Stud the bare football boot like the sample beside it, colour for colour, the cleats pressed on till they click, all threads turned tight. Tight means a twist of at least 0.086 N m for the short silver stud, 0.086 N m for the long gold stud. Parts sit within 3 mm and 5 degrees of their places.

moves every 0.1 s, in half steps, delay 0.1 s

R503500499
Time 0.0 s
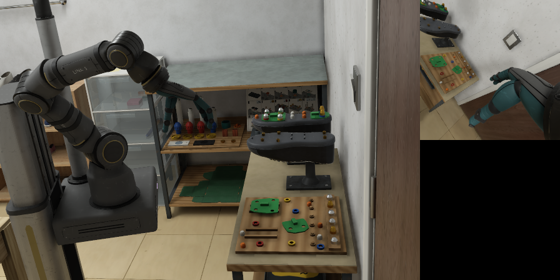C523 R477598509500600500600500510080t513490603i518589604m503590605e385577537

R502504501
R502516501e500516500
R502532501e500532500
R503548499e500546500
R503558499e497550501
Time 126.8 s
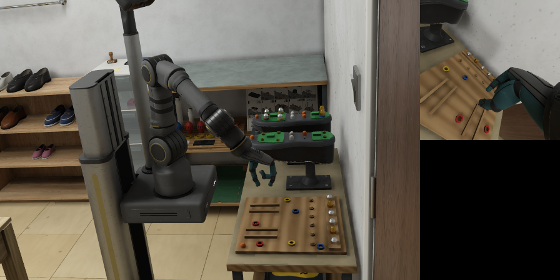C523 R519666556500600500598500478012t513522605i513556605m505537562e450592620

R433548397500524500500
R436548401500524500500
R443552412499520502500
R453556426497516501500
R470552451
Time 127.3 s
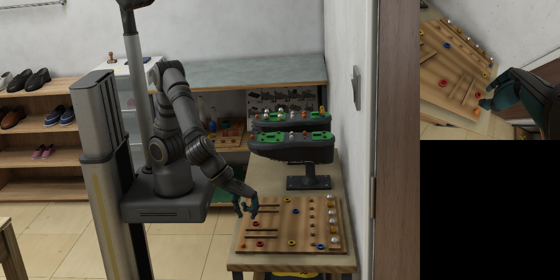C523 R504679533500600500592500461012t513522605i513556605m505537562e460595607

R484544473
R495526492
R499512497
hold
hold
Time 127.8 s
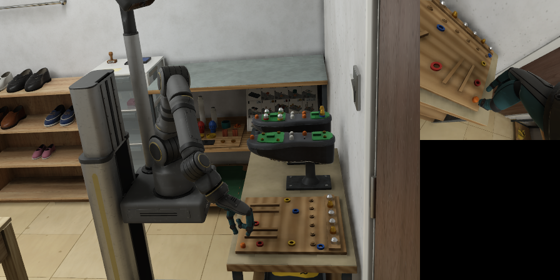C523 R501685530500600500591500459012t513522605i513556605m505537562e462597603

R502500501
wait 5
R500510500
R498520499
R498532499
R500536500
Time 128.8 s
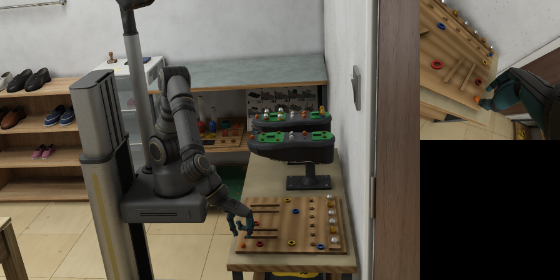C523 R501688530500600500591500459012t513522605i513556605m505537562e463598602

R500534500
R500528500
R500520500
R503512499
hold
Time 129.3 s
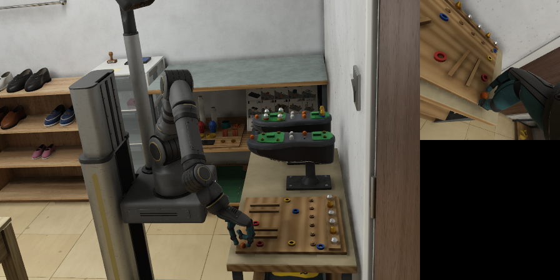C523 R501693530500600500591500459012t513522605i513556605m505537562e464599599

hold
R500500500
Rt500506500i500495500
hold
Rt500506500
Rt500506500i501495500
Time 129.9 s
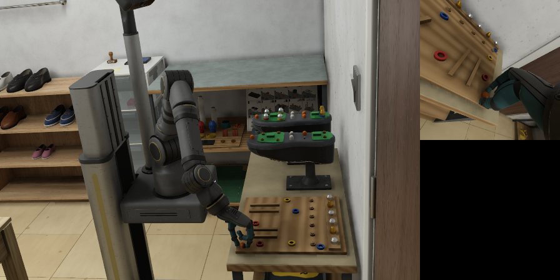C523 R501694530500600500591500459006t513525605i513552605m505537562e465599599

Rt500506499i501495500
Rt500507499i501495500
Rt500505498i500497499
Rt501509497i501493497m500500498
Rt502513495i502488495m500500497
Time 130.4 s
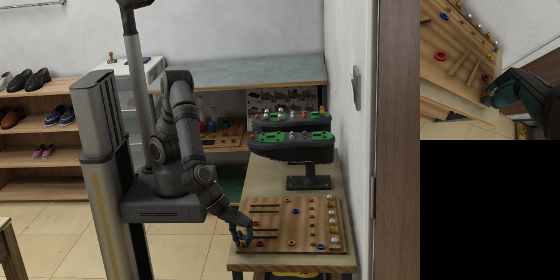C523 R501694530500600500591500459003t513528605i513550606m505537562e465599599

Rt501513496
Rm500500497
Rm500500497
hold
Rm500500497
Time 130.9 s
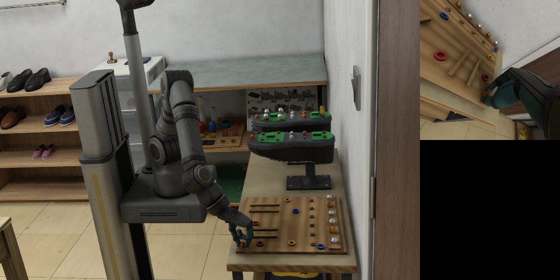C523 R501694530500600500591500459001t513529604i514550605m505537558e465599599

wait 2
Rt502512496m500500498
hold
R502500501
Rm500501498
hold
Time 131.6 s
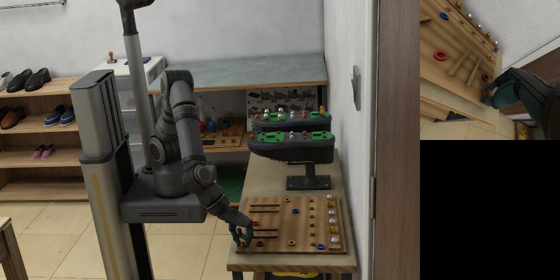C523 R501694530500600500591500459002t513529604i514550605m505537554e465599599

hold
R500498500
R501490503
R504474505
R510458514
R524442532500502500500
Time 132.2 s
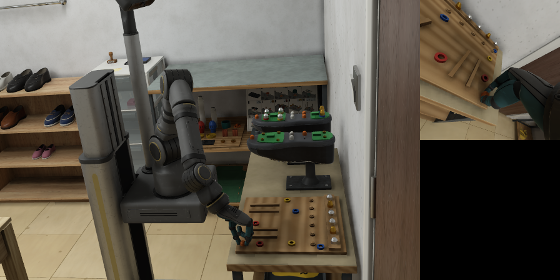C523 R501691530500600500591500459002t513529604i514550605m505538553e463598601

R539436554502504501500
R553432573502506501500
R559436581500506500500
R563436586500506500500
R564438589500506500500
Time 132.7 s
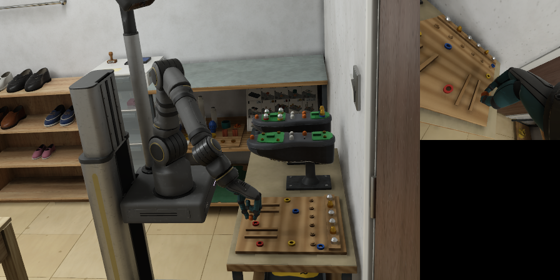C523 R511677544500600500590500456002t513529604i514550605m505538553e454593616

R564438589500506500500
R564438589500506500500
R563436586501506498500
R563438586503506499500
R563438586502508501500
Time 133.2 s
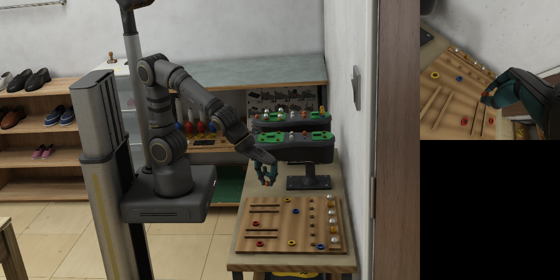C523 R525663564500600499588500452002t513529604i514550605m505538553e445592624

R564438589502508501500
R564438589
R564440589501506498500t503511496i502488495
R565446590501506498500
R569450592501506498500
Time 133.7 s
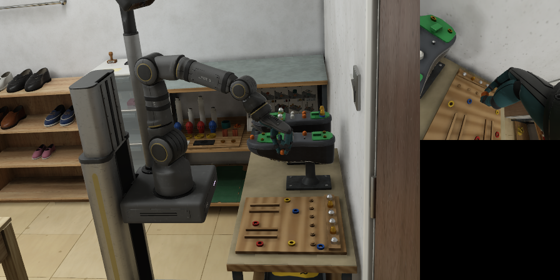C523 R540649585500600500586500448002t514529604i514549605m505538553e445592627

R569462595500506500500
R569474595500506500500
R565496588500506500500
R555514574
R537528550
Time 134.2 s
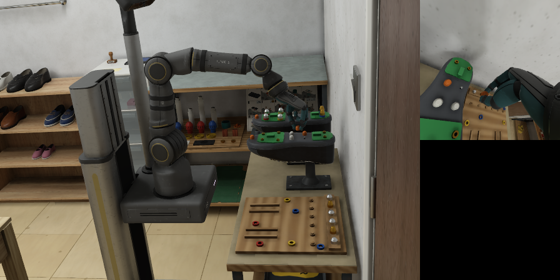C523 R554643606499600499583500444002t515529604i514549605m505538553e454592625

R519530526
R507522507
R503512499501500498500
R501504498
hold
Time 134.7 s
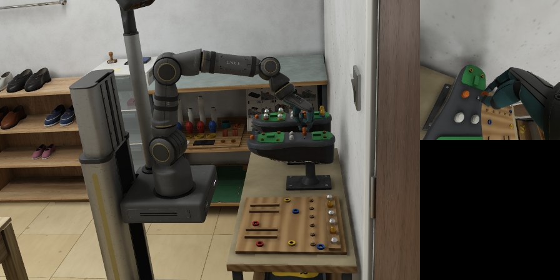C523 R558648611500600500583500444002t515529604i514549605m505538553e457592624

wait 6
R499500497
Rt500512497
hold
hold
hold
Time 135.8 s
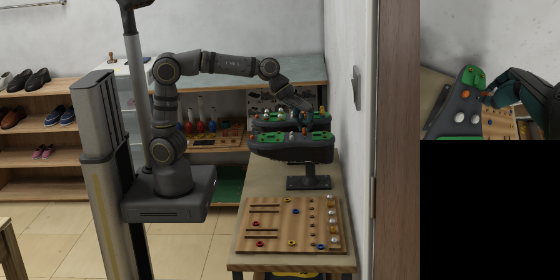C523 R558648611500600500583500444002t514528605i514549605m505538553e456592624

R501504498
R499510497
R499516497
R499518497
R501516498
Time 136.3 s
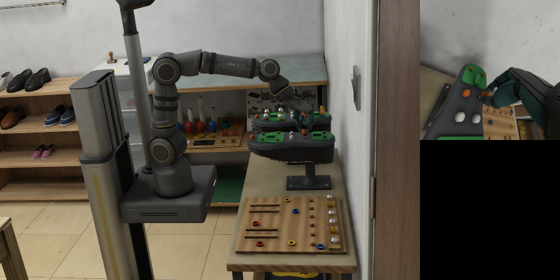C523 R558650610500600500583500444002t513528605i514549605m505538553e457592624

R500512500
R500510500t502513496i501489496
R500508500
R501506498
R501504498
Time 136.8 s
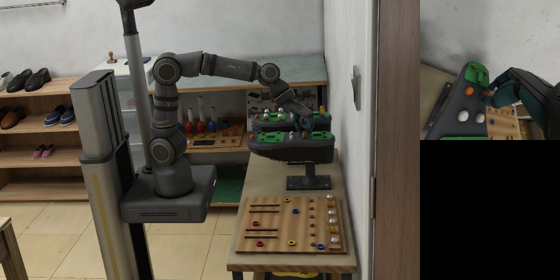C523 R558652611500600500583500444002t514529605i514549605m505538553e457592624

hold
R501502498
hold
hold
hold
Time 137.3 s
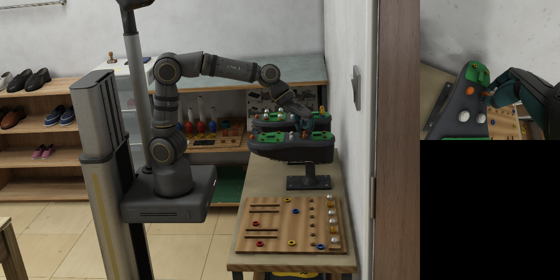C523 R558653610500600500583500444002t514529605i514549605m505538553e457592624

R501502498t501515494i502485494
R501506498t501512496i501489496
Rt500504499i500496499
Rt500499500i500501500
Rt500498500
